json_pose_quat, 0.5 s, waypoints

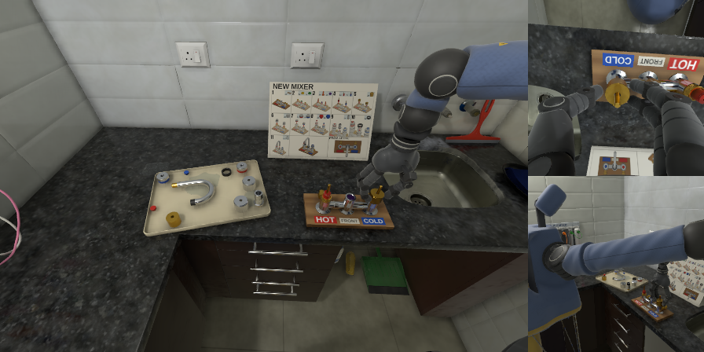R 559 -408 98, 0 0 -100, 14 99 0, 42, tips 0 -33 177, 15 32 178, -15 31 178. Base. Head -6 44. Camera 136 -16 619, 71 -7 -70, -10 -99 0
{"arm": {"position": [0.559, -0.408, 0.098], "rotation": [0.001, -0.071, -0.997, -0.002], "gripper": 0.042, "thumb": [0.000, -0.033, 0.177], "index": [0.015, 0.032, 0.178], "middle": [-0.015, 0.031, 0.178]}, "base": [0.000, 0.000, 0.000], "head": [-0.102, 0.766]}

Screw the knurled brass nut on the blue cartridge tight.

{"arm": {"position": [0.561, -0.407, 0.098], "rotation": [0.000, 0.398, -0.917, -0.003], "gripper": 0.043, "thumb": [0.000, -0.034, 0.177], "middle": [-0.015, 0.032, 0.178]}, "head": [-0.100, 0.766]}
